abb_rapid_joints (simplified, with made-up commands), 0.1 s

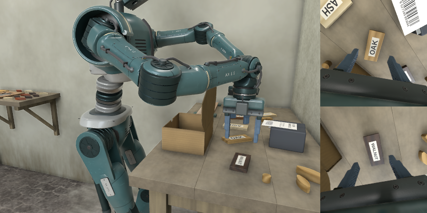R joints 61 42 -67 95 69 -95 -25, 482 -212 93, 0 0 -100, 96 -29 0, 72. L joints 99 2 -123 71 -69 63 -92, 506 -9 93, 1 0 -100, 45 -89 1, 72. Torso joints 467. Base. Camera 359 -900 346, -18 96 -23, 98 18 -1
T_ROB_R: MoveAbsJ [61.3,41.6,-66.6,95.0,68.9,-95.1,-25.4], v10, fine, tool0;
T_ROB_R: g_MoveTo 72.0;
T_ROB_L: MoveAbsJ [99.0,1.5,-122.9,70.5,-68.9,62.9,-92.2], v10, fine, tool0;
T_ROB_L: g_MoveTo 72.0;
Set_torso [466.9];
Set_base [0.0,0.0,0.0];

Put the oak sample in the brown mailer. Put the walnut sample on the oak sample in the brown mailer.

T_ROB_R: MoveAbsJ [59.0,41.1,-67.7,92.9,66.9,-92.0,-26.5], v150, fine, tool0;
T_ROB_L: MoveAbsJ [96.4,0.0,-125.0,68.3,-69.1,60.4,-92.7], v150, fine, tool0;
Set_base [-0.1,0.2,0.0];
